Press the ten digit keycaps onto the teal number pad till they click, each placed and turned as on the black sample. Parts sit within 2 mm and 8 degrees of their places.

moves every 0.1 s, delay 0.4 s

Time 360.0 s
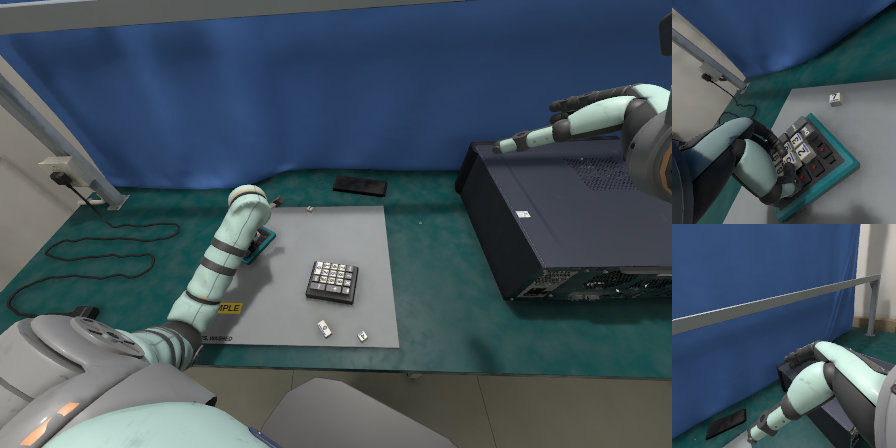C551 R549540313455556570582496557081t513490603i518589604m503590605e597572265 L431638353503600498588497453005t515474590i516450591m505462554e419619279

Lt500501500i500499500
L500496499t500502500i500498500
L500491498499500499500e503500503
L500488497t500501500i500497500m500501503
L500491498500500499500t500499500m500500505
Lm500500505
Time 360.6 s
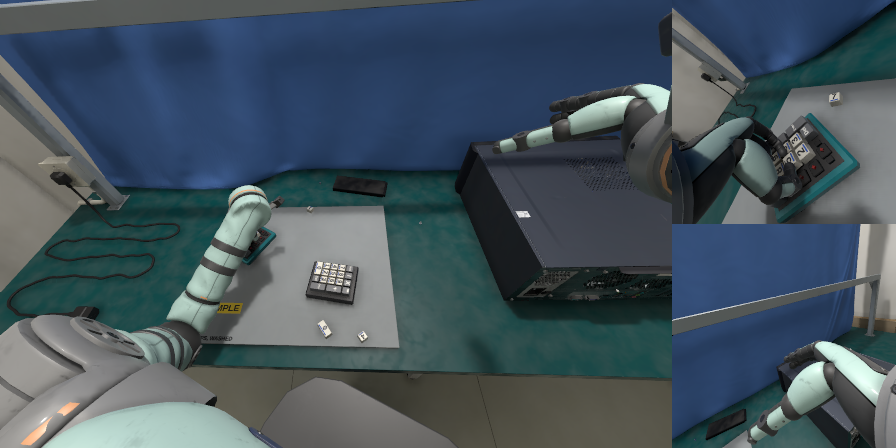C551 R549540313455556570582496557081t513490603i518589604m503590605e597572265 L431638353503600499588497453005t515474590i515450592m505462554e419619279

Li499499500m500500505
Lm500501504
L501499498t500498500i500503500
L502502498t500495500i501505500m500500502
L503505498t500496500
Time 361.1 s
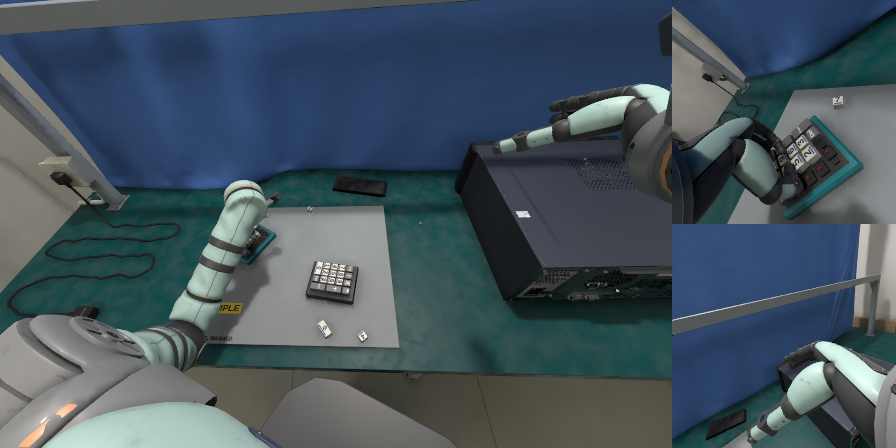C551 R549540313455556570582496557081t513490603i518589604m503590605e597573266 L431635353505600498588495453008t515475590i515447592m505463558e420619280

L502504498i501505500
L500502499i500505500
L500502499t500498500i500505500
L499504499t500497500i500505499
L498508499t500496500
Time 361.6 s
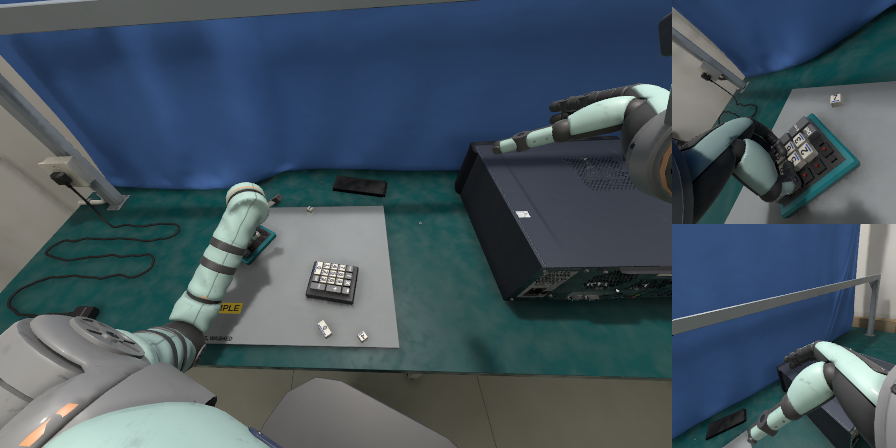C551 R549540313455556570582496557081t513490603i518589604m503590605e597573265 L431636353505600498588495453003t515472590i515450592m505464562e420619279

L499512499t500496500i500502500
L500512499499500500500
L500508499
L501494499e505502502
L502480499t500497501
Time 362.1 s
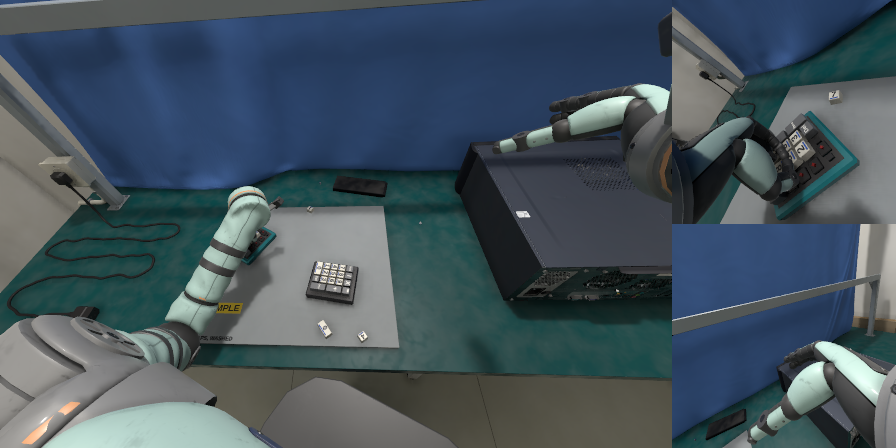C550 R549540313455556570582496557081t513490603i518589604m503590605e597573266 L431639353504600498588495453000t515469590i516457590m505463562e418618279

L501480499t500496500
Lt500498499i500502499m500500499
Lt501496498i501505498m500500497
Lt501496497
L501498500500501500500t501497498i501504498
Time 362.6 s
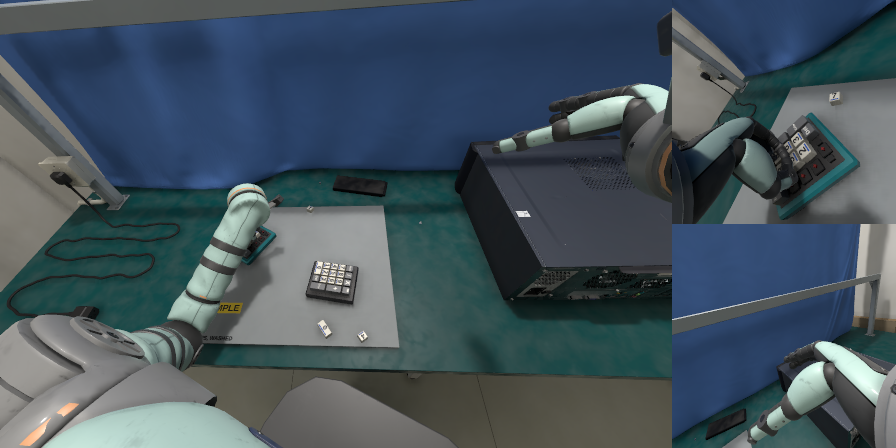C551 R549540313455556569582497557081t513490603i518589604m503590605e597573265 L431636352504600497588495453000t515467591i516457592m505463562e421619279

L504498503500505500500t500501499i500499499
L510498507500511500500t500508500i499489500m500500502
L521498517501524501500t500514501i498483500m500500503
L532498527501537501500t500513500m500500502
L539499533501545500500t499509500i498491500m500500501
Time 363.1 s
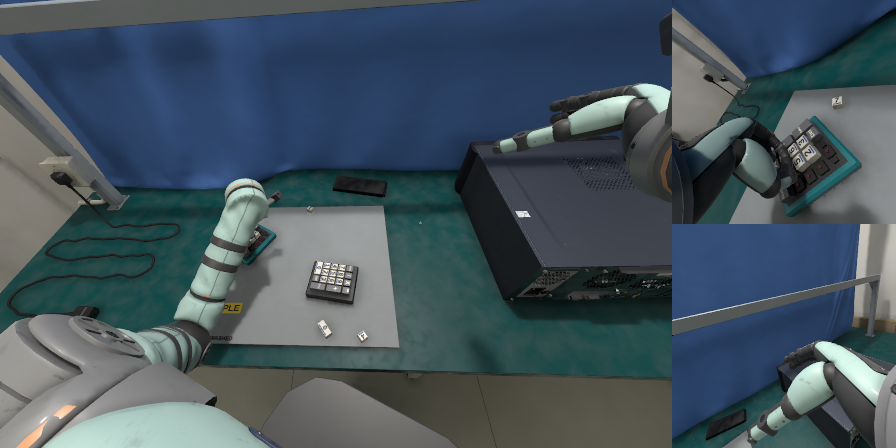C551 R549540313455556570582496557081t513490603i518589604m503590605e597572266 L432634353504600497588495452000t515466591i516458592m505463560e422620280

L543498536501549499500
L544498537502551499500
L543497536503551499500
L539497532502546498500
L533499527502538498500
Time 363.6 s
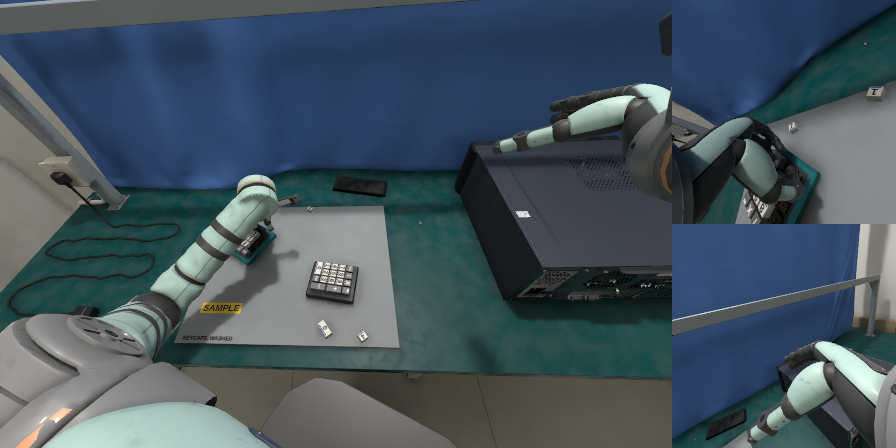C551 R549540313455556570582496557081t513490603i518589604m503590605e597572266 L445634364500600496552497415014t514480591i514442591m505463562e408607291

L521504518502525498500
L511509508502512498500
L505506502501505499500
hold
hold
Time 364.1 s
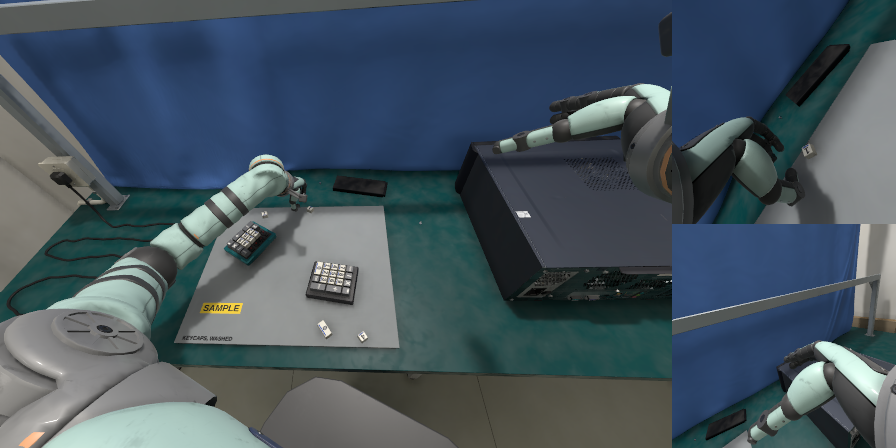C551 R549540313455556570582496557081t513490603i518589604m503590605e597572265 L466635383498600499468498405016t514481591i514441591m505464562e410595306

hold
L501508499501506500500t501498500
L503516500501511499500t501497499i501503499m500500499
L503515500500508499500t500498500i500502500m500500501
L501511499500503500500i500501500m499500500
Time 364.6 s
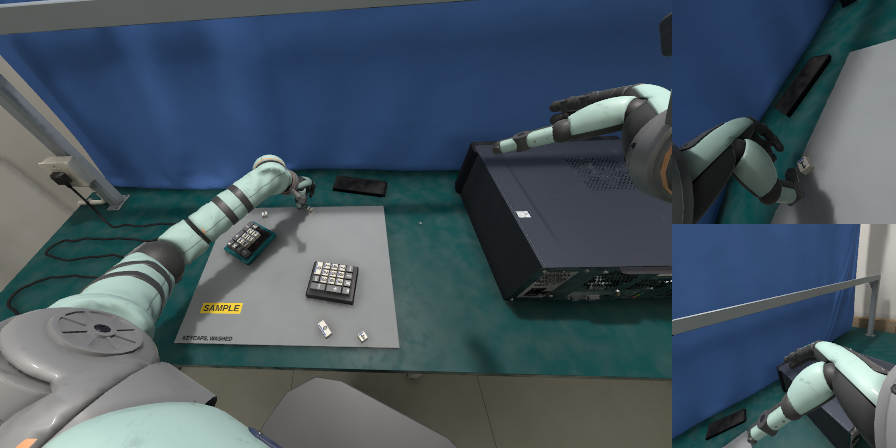C551 R549540313455556570582496557081t513490603i518589604m503590605e597572265 L469638386500600500457500410016t514481591i514440591m505464562e412595307

L501506498t500497499i500503499m500500499
Lt500501500i500501500m500499500
Lt500499499i500503499m500500499
Lt500500501i500500501m500500501
Lt500499500i500501500
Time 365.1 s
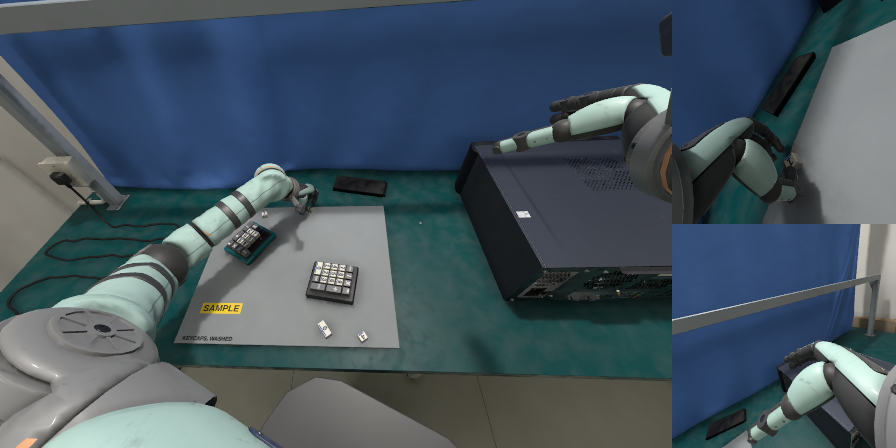C551 R549540313455556570582496557081t513490603i518589604m503590605e597572265 L470645386500600500447500415013t514479591i514442591m505464562e413597307

Lt501497501i501504501
L500498499t501496500
Lt501496500i501505500
Lt500497500i500505500
Lt500498500i500505500
Lt500502500i500501500
Lt500499498i500502498m500500499
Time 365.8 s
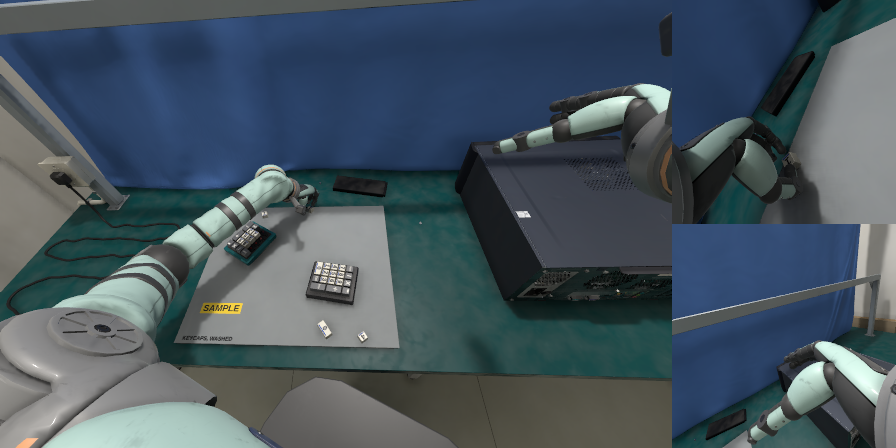C551 R549540313455556570582496557081t513490603i518589604m503590605e597572265 L470645386500600500447501415008t514476591i515447592m505463562e414597307

Lt500498498i500503498m500500497
L500497499t500496498i500504498
L500495499m500500497
L500489499m500500497
L500480498
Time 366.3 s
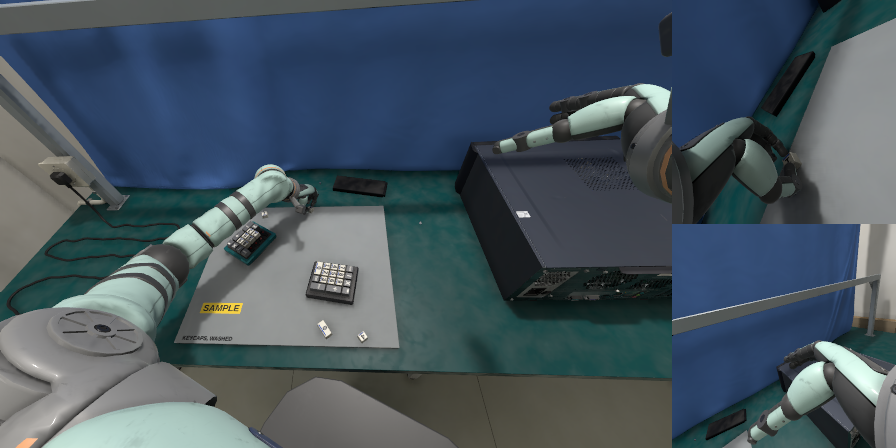C551 R549540313455556570582496557081t513490603i518589604m503590605e597572265 L470645386500600501447501415005t515475591i515450592m505463562e413597307

L495471493m500500497
L488467486
L475477474500499500500
L463490463500498500500m500499498
L456496457499498500500
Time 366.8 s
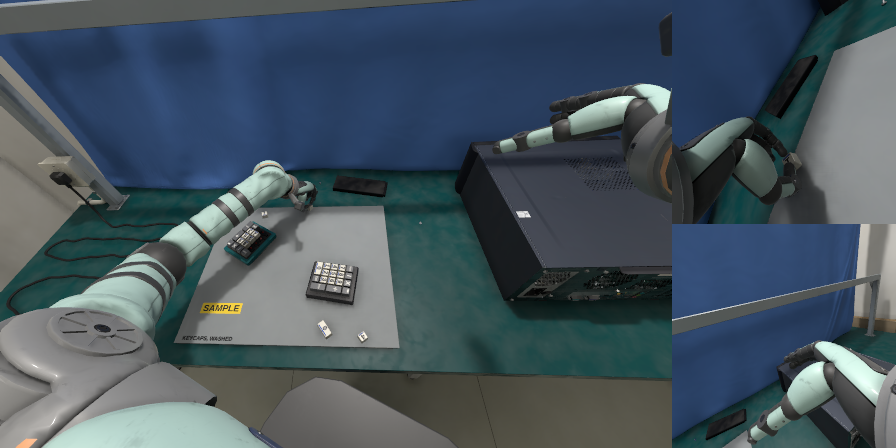C551 R549540313455556570582496557081t513490603i518589604m503590605e597572265 L470641386500600501447501415005t514474590i515450591m505463558e412595307

L455498455499498500500
L459499458500498500500e464484459
L466501465499498500500e473487463
L478505477
L489509488
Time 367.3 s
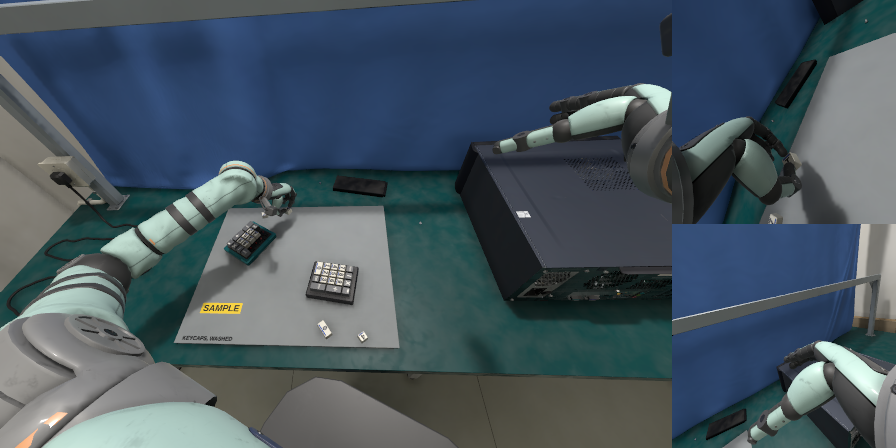C551 R549540313455556569582496557081t513490603i518589604m503590605e597572265 L456632373500600501449501414005t514474590i515450591m505463555e392588295

L496507495
hold
hold
hold
L500500500499500501500
